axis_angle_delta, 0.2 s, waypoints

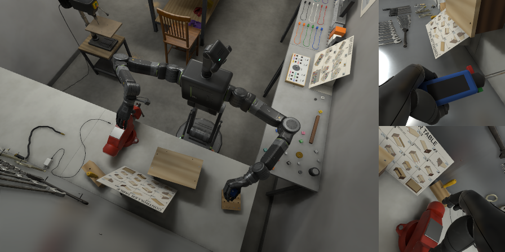R 402 -327 332, 0 -17 -98, 100 0 0, 96, tips 15 -12 123, 21 105 124, 4 106 125, -13 107 121, -28 104 102. L 566 379 289, 86 8 -50, -13 99 -5, 8, tips 12 -33 123, 20 -63 124, 5 -48 123, -12 -54 121, -28 -55 109. Base. Camera 710 220 1380, -37 -17 -91, -41 91 -1

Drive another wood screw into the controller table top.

right position: 0.0 -0.1 0.0; rotation: 0.62 0.12 -0.78 0.7; gripper: 9.6; thumb: 0.0 0.0 0.0; index: 0.0 -0.1 0.0; middle: 0.0 0.0 0.0; ring: 0.0 0.0 0.0; little: -0.1 0.2 -0.1
left position: 1.1 5.3 -1.7; rotation: 0.20 0.19 0.96 1.1; gripper: 0.0; thumb: -0.1 -1.1 -0.3; index: 0.1 0.8 -0.1; middle: 0.0 0.1 -0.1; ring: 0.0 0.1 0.0; little: 0.0 -0.1 0.0
base: 0.0 0.0 0.1
